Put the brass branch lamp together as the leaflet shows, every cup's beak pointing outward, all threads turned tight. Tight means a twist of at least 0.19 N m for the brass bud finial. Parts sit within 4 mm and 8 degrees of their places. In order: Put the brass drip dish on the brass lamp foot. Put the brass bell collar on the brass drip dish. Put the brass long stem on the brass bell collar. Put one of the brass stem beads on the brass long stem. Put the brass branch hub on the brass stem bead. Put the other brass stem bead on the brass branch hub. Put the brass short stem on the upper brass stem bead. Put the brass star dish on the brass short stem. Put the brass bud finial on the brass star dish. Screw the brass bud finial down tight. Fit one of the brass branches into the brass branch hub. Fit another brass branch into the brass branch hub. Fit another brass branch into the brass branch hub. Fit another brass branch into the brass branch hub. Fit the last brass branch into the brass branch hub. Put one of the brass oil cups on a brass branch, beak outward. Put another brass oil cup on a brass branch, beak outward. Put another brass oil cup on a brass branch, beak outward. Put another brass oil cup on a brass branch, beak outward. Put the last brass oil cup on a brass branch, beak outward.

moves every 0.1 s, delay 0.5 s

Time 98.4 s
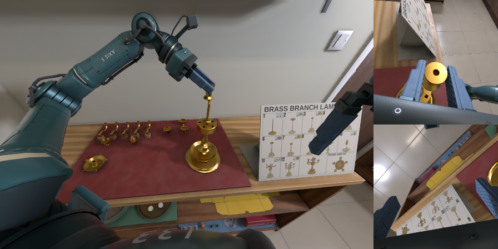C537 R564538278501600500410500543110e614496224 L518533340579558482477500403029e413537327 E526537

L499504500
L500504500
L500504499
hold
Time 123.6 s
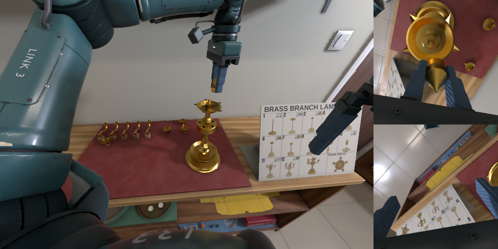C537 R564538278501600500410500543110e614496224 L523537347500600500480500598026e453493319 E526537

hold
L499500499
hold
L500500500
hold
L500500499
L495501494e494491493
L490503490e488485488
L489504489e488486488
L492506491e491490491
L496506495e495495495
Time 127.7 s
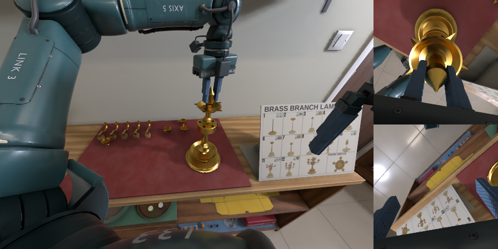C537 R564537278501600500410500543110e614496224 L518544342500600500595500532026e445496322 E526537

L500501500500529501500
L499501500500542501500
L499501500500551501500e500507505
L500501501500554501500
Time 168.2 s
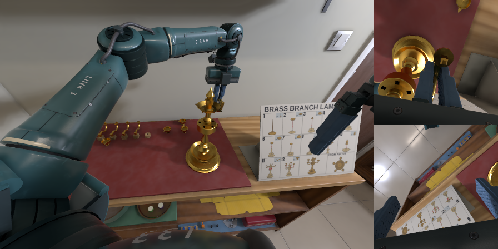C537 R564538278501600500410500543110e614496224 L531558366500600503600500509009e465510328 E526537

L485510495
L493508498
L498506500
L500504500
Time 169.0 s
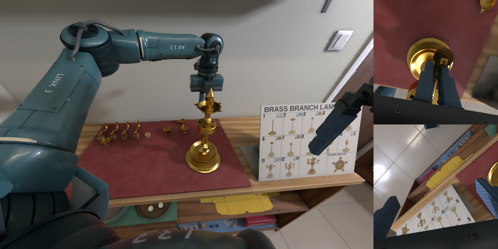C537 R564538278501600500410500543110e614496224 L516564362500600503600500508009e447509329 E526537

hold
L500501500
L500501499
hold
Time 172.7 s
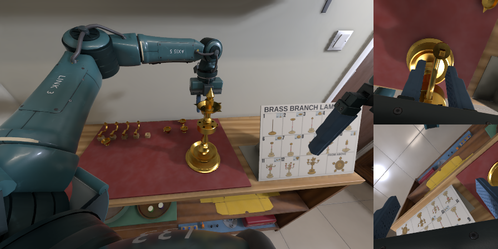C537 R564538278501600500410500543110e614496224 L516563362500600503600500508030e447509329 E526537

L456513520
L455521519e468511498
L455526519e470512497
L457528518
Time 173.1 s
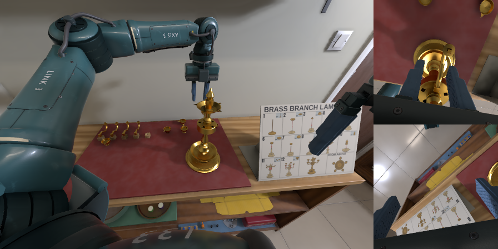C537 R564538278501600500410500543110e614496224 L508553366500600503600500508033e442507328 E526537

L457530516
L457530514
L457530513500500500500
L457531512499500500500
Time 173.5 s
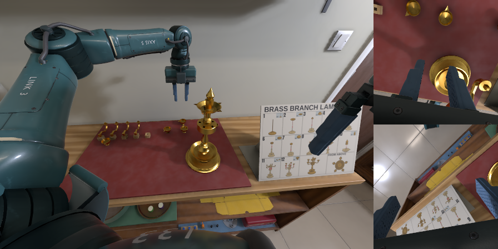C537 R564538278501600500410500543110e614496224 L488561375500600503600500508033e428511327 E526537

L457531511
L457532509499500500500
L456532509499500500500
L456531509499500500500e487512495
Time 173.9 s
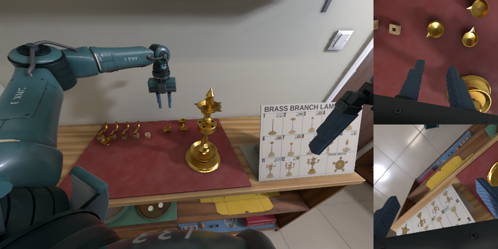C537 R564537278501600500410500543110e614496224 L469574381500600503600500508033e416519325 E526537

L457530510e489511495
L458528510499500500500e492512496
L465523508e495511498
L475516507e498507499
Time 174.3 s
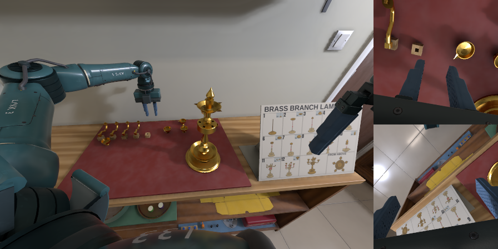C537 R564537278501600501410500543110e614496224 L452587385500600502600500508033e409525323 E526537

L487508504
L496503501
hold
hold
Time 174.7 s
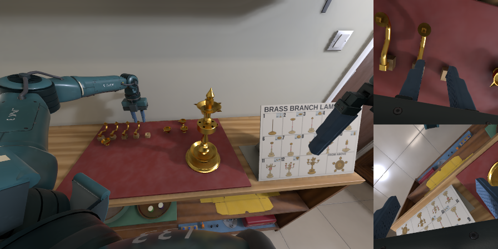C537 R564538278501600500410500543110e614496224 L432601390500600500600500508033e404532321 E526537

L500509500
L501518500
L501522500
L500520500
L500517500
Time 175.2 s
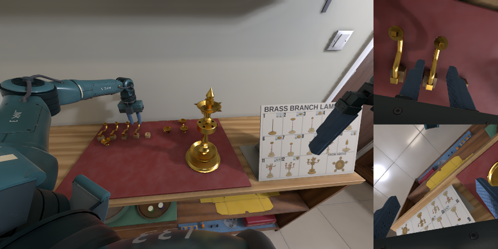C537 R564537278501600500410500543110e614496224 L428603391500600500600500508033e404533321 E526537

L500513500
L500507500
hold
hold
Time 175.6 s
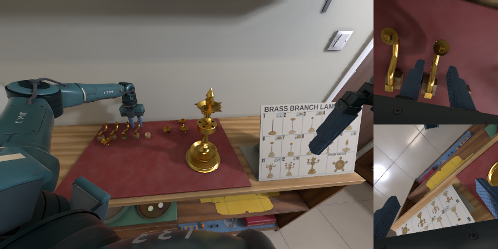C537 R564537278501600500410500543110e614496224 L428611391500600500600500509033e405536322 E526537

L500500500500500500467
hold
hold
hold
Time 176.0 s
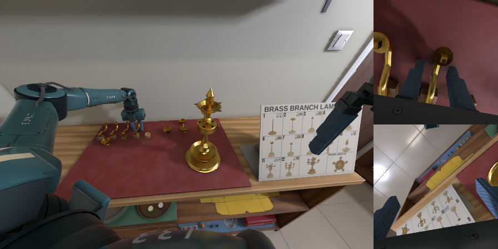C537 R564537278501600500410500543110e614496224 L428615391500600500600500508033e406537323 E526537

hold
hold
hold
hold
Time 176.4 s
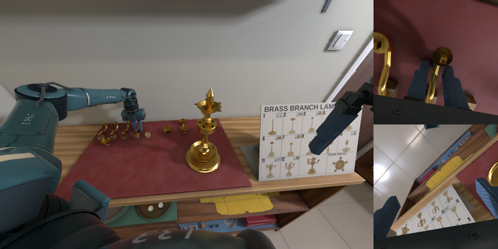C537 R564537278501600500410500543110e614496224 L428615391500600500600500508012e406537323 E526537

L500492500
L500483500
L501478499500502500500
L504476496500506500500
L511475488500515500500
L519473480500523500500
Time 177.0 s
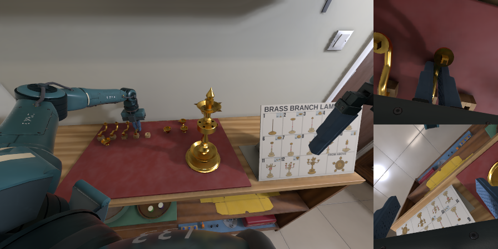C537 R564537278501600500410500543110e614496224 L428615391500600500600500508009e406537323 E526537

L526473473500529500500e488489489
L530474468499532500500
L532476465499532500500
L533478465499531499500
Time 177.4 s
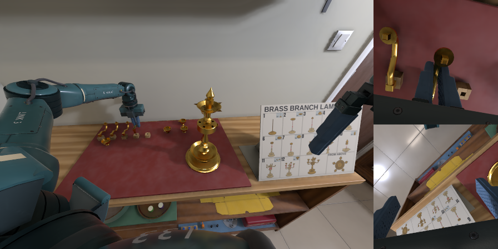C537 R564537278501600500410500543110e614496224 L430605390500600500600500501009e402533320 E526537

L533478465499530499500
L533479465499530500500
L534480465499530500500
L535480465499529500500e507489504
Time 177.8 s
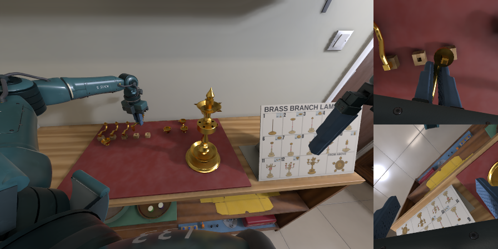C537 R564538278501600500410500543110e614496224 L439595379500600501593501463009e398530316 E526537

L535480465499528500500e509486505
L535481466500527499500e513486507
L536481467499526499500e516486509
L536482467499525499500e520484510
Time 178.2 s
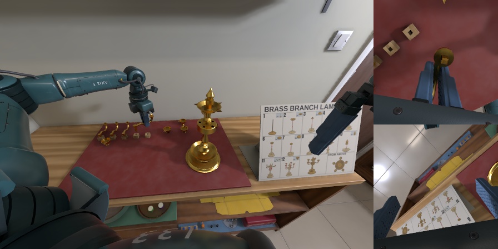C537 R564538278501600500410500543110e614496224 L456584362500600501562501422009e397528314 E526537

L537482468499524499500
L538482469500524499500
L540483471500523499500
L541484472499523499500
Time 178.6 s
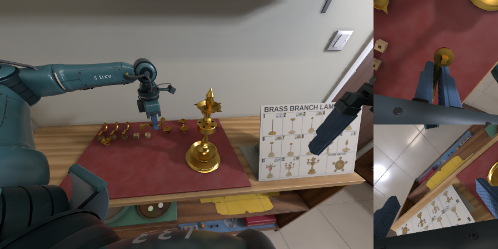C537 R564538278501600500410500543110e614496224 L471576347500600501524501403009e402522317 E526537

L543485475499525499500e539482510
L544486477500526499500e542482508
L545486479500527499500e544486507
L543488481499527499500e544491506
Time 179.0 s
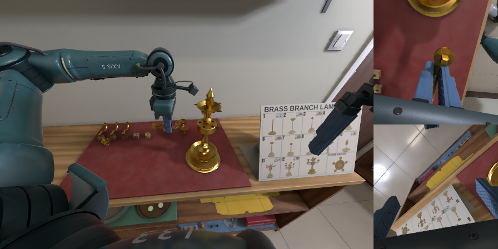C537 R564538278501600500410500543110e614496224 L488568333501600500486501401009e414514322 E526537

L536491485499523500500
L526493490500517499500
L513496495500510499500
L504499499
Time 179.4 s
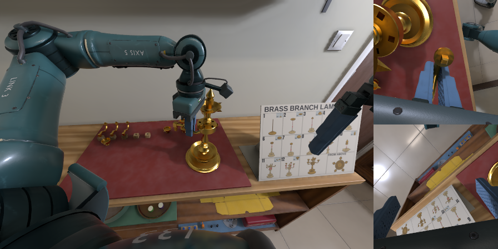C537 R564538278501600500410500543110e614496224 L507561321502600499450500414009e433507326 E526537

hold
hold
hold
hold
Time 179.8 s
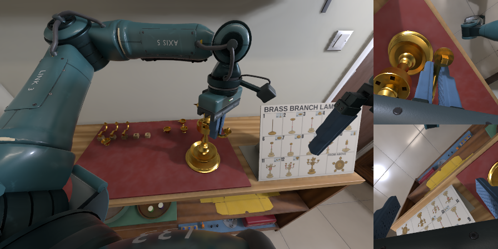C537 R564538278501600500410500543110e614496224 L521558315502600498425500434009e445506327 E526537

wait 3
L507501509
L514503519
L517506523
L517508522501499500500
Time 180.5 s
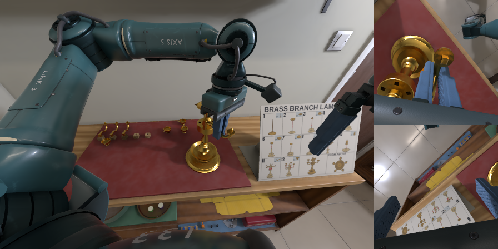C537 R564538278501600500410500543110e614496224 L522558315502600497425500434009e445506327 E526537

L514509518
L510510513
L505508506
L501505502
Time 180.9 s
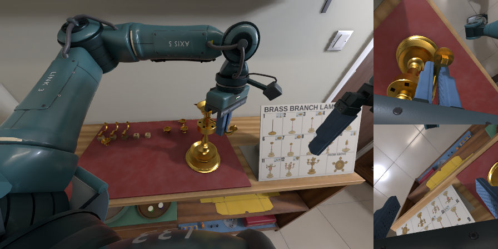C537 R564538278501600500410500543110e614496224 L525559321502600497425500434009e448507328 E526537

L500504500
L499504499
L499504499e500498499
L500503500
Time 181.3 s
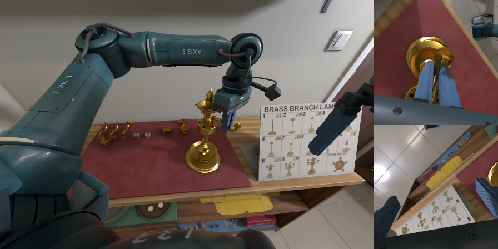C537 R564538278501600500410500543110e614496224 L531563327502600498425500434009e454510329 E526537

hold
hold
L500501500
L499501500
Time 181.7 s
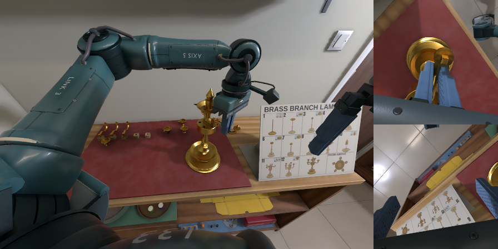C537 R564538278501600500410500543110e614496224 L531565327502600498425500434009e454511330 E526537

L499502499
hold
L499501500
hold
hold
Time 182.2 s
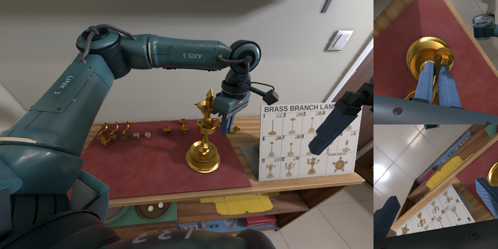C537 R564538278501600500410500543110e614496224 L531566328502600498425500434009e454510329 E526537

hold
L500503499
L500506499
L500507500
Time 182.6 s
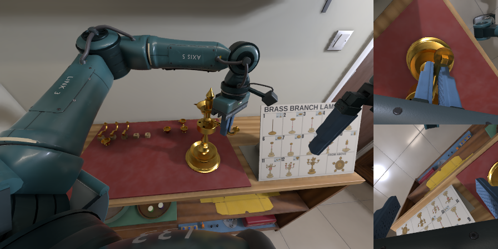C537 R564538278501600500410500543110e614496224 L531566328502600498425501434009e453511330 E526537

L499506500
L500504499
hold
hold
hold
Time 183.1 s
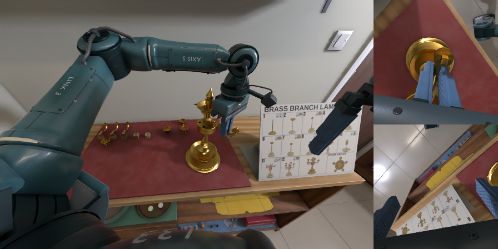C537 R564538278501600500410500543110e614496224 L531568328502600498425500434009e453512330 E526537

L499500499499500500521
hold
L500500500
hold
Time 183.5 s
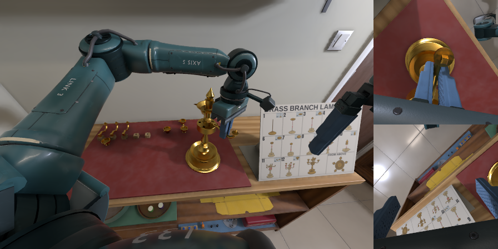C537 R564538278501600500410500543110e614496224 L531570328502600498425500434009e454512330 E526537

hold
hold
hold
hold
L500492500
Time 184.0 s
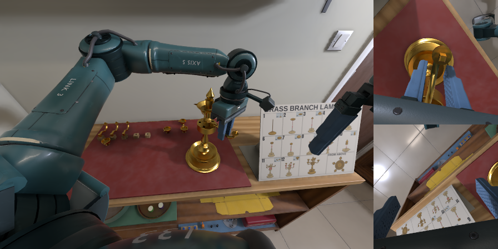C537 R564538278501600500410500543110e614496224 L531570327502600498425500434030e453512330 E526537

L500483501
L500476500
L499473497500499500503
L495470490501498500500
L489469484501496500500
L478474480500493501500e480483491
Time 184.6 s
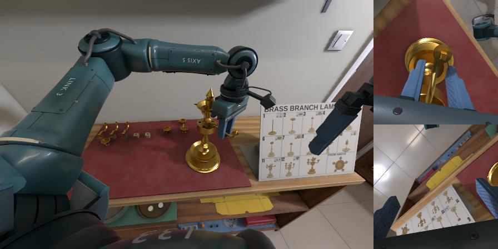C537 R564538278501600500410500543110e614496224 L531566328502600497425500434030e453511330 E526537

L467483480500490501500
L457494484500486501500
L451503490500482501500
L450510498500480500500
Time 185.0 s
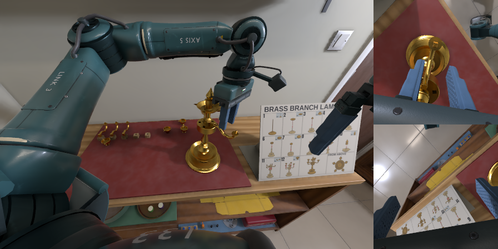C537 R564538278501600500410500543110e614496224 L528553324502600499427501431033e451505327 E526537

L451515506499479500500
L452518513499479501500e453517490
L455519519500479501500e456518488
L458520523500478501500e460522488
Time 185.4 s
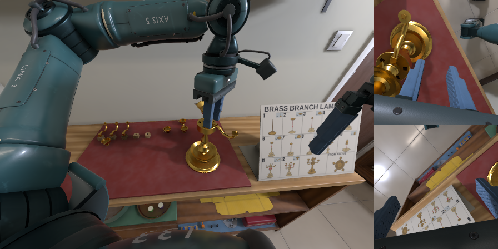C537 R564537278501600500410500543110e614496224 L510549317501600500443501418033e434502324 E526537

L460521525499478501500e465524488
L461521527499479501500
L463521529500479500500
L463522530501478500500
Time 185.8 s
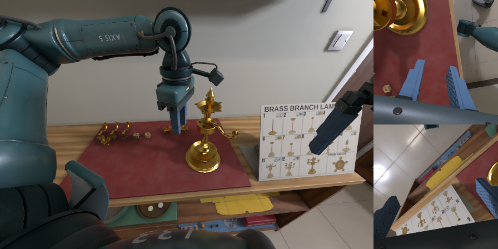C537 R564537278501600500410500543110e614496224 L492555321502600500468500405033e418508321 E526537

L464522531501477501500
L465522532500477501500
L466521533500476500500
L466522533500476500500
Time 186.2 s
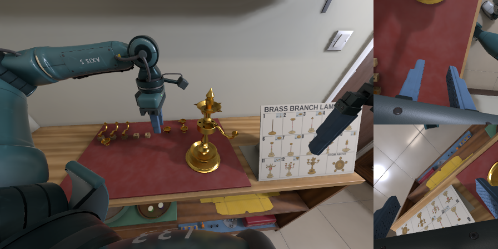C537 R564538278501600501410500543110e614496224 L474564333501600499501499400033e402518315 E526537

L466522533501476501500
L466522534501475501500e496505496
L466522534500473501500e498502498
L466521534501473500500e500502500
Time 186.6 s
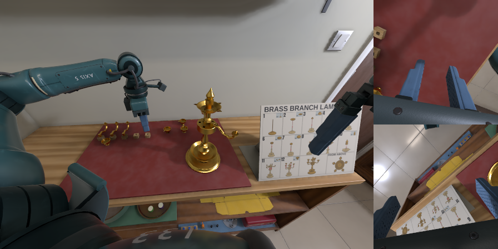C537 R564538278501600500410500543110e614496224 L456575349501600500540499408033e391530309 E526537

L466522534501472500500
L466521534500471501500
L466521534500470501500
L467521534501469501500
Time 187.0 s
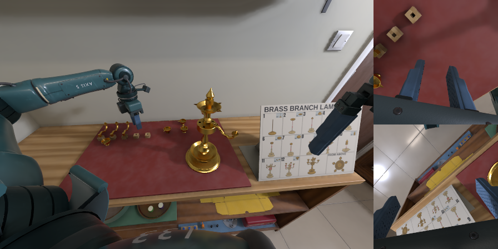C537 R564538278501600501410500543110e614496224 L440585363501600500572499431033e389533307 E526537

L468520532501470500500
L474516526501475500500
L482511518501482501500
L492505510501490501500
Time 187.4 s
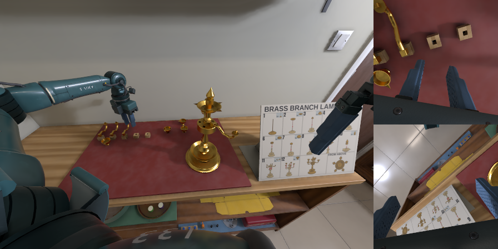C537 R564537278501600501410500543110e614496224 L425595378500600499595500469033e392533310 E526537

hold
hold
hold
hold
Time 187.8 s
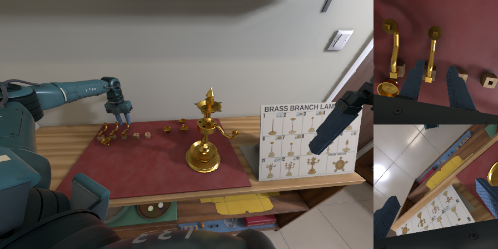C537 R564537278501600501410500543110e614496224 L413602389500600500600500506033e398534316 E526537

hold
L500510500
L500519501500501499500
L500522501
L500520500500500500500
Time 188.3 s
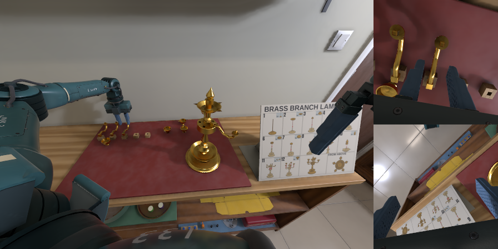C537 R564537278501600500410500543110e614496224 L413603390500600500600500509033e398534316 E526537

L501517500
L501513500
L500507500
hold
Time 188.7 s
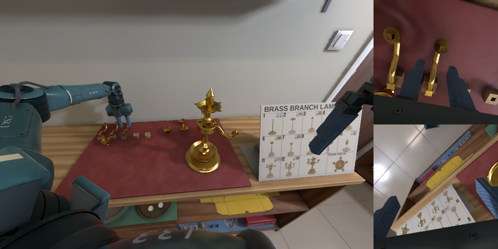C537 R564537278501600500410500543110e614496224 L413609390500600500600500508033e399536317 E526537

hold
L500500500500500500467
hold
hold
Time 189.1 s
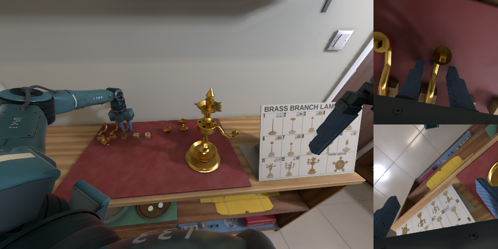C537 R564537278501600500410500543110e614496224 L413615390500600500600500508033e400538318 E526537

hold
hold
hold
hold
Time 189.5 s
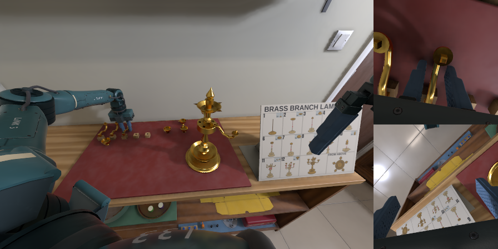C537 R564537278501600500410500543110e614496224 L413615390500600500600500509023e400538318 E526537

hold
L500492500
L500484500
L501480500500499500500e498492498
L503480500500497500500e499489498
L509480498500491500500e498490497
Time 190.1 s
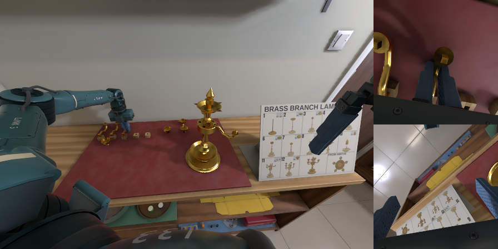C537 R564537278501600500410500543110e614496224 L413615390500600500600500508009e400538318 E526537

L517480495499486500500e498493497
L527479491499483500500
L536476488499482500500
L542474486499483500500
